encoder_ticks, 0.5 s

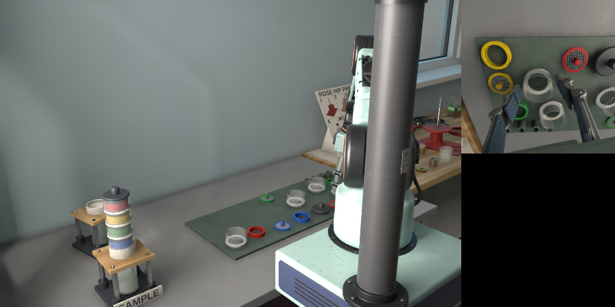R joints 50 66 3 60 5 51 -66, 495 -476 827, 13 3 -99, -25 97 0, 68. Torso joints 388. Base. Camera -412 620 1436, 76 -55 -34, -60 -80 -3
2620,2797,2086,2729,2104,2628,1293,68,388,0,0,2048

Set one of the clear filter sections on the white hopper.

2618,2778,2086,2741,2104,2633,1295,54,388,0,0,2048
